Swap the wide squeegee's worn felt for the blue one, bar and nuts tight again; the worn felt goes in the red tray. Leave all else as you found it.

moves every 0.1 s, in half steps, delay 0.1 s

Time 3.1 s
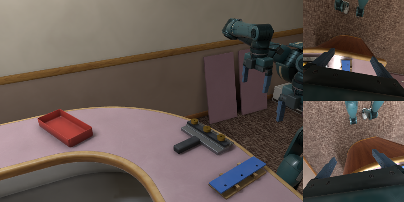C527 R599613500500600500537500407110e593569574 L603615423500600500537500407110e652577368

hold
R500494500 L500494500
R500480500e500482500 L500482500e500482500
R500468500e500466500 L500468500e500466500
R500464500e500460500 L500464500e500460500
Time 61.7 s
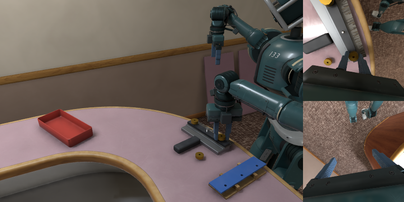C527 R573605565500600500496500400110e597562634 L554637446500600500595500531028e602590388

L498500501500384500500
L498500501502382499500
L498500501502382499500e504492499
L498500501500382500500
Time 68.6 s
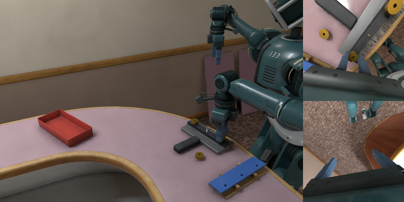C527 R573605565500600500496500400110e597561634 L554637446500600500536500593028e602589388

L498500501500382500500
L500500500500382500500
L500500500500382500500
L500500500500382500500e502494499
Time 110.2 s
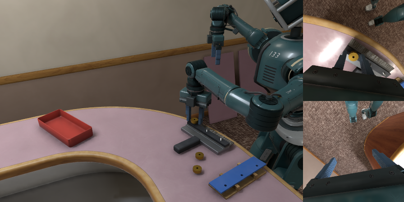C527 R573605565500600500496500400110e598561634 L535637475500600500569500428040e572591410

L500500500500610500500
L500500500500610500500
L499500498500608500500
L500500500500596500500
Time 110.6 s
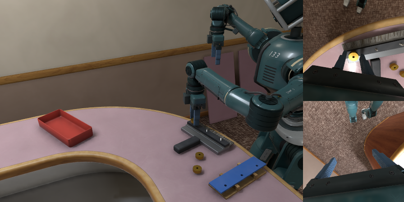C527 R573605565500600500496500400110e598561634 L535637475500600500493500400040e572591410

L500500500500578500484
L500500500500546500500
hold
L500500500500502500500
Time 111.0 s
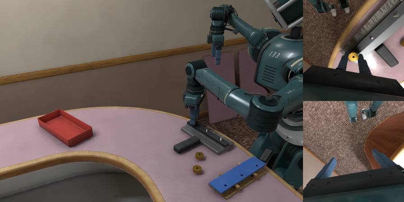C527 R573605565500600500496500400110e598561634 L535637475500600500457500410028e572592410

hold
L500500500500500500495
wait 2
L500500500500450500500e503492497
L500500500500400500500
L500500500500384500500
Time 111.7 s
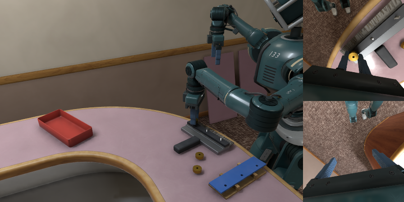C527 R573605565500600500496500400110e598561634 L535637475500600500481500402028e572591410

L500498500500384500500
L500498500500382500500
L500498500500382500500
L500498500500382500500e500494500
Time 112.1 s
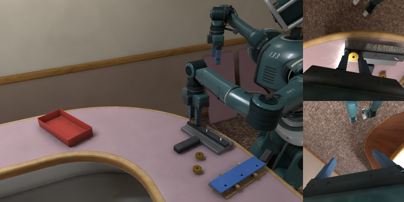C527 R573605565500600500496500400110e598561634 L535637475500600500573500431028e572591411

L500498500502382499500
L500498500502382499500
L500498500500382500500
L500496500500384500500e500492500
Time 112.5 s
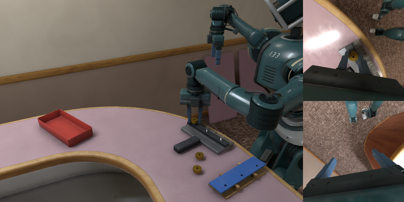C527 R573605565500600500496500400110e598561634 L535637475500600500600500503028e572591410

L500496500500384500500
L500496500500382500500
L500498500500382500500
L500496500502382499500e503492497
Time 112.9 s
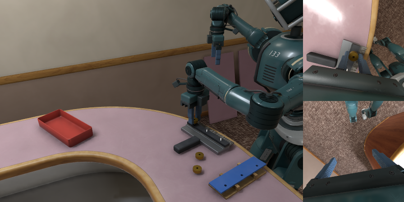C527 R573605565500600500496500400110e598561635 L535637475500600500551500586028e572590410

L500496500502382499500
L500496500502382499500
L502496501500382500500
L502496501499384498500
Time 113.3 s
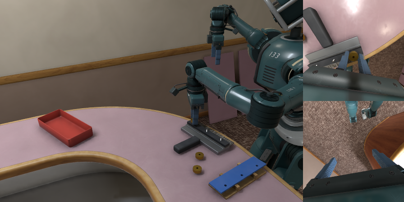C527 R573605565500600500496500400110e598561634 L535637475500600501475499597028e572589410

L500496500502384499500
L500496500500382500500e500492500
L500500500499386498500
L500500500500406500500
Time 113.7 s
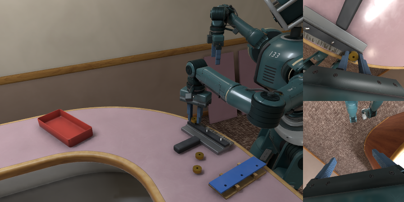C527 R573605565500600500496500400110e598560635 L535636475500600500409500542028e572588410

L500500500500430500500
L500498500500454500500
L500500500502474499500
L500500500500488500500
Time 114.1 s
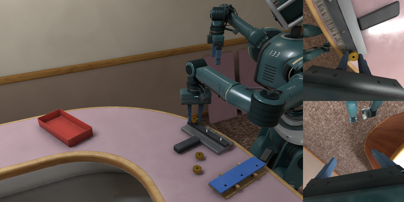C527 R573605565500600500496500400110e598560635 L535636475500600501400500494028e572588410

L500500500500496500500
hold
hold
L500474500500504500500
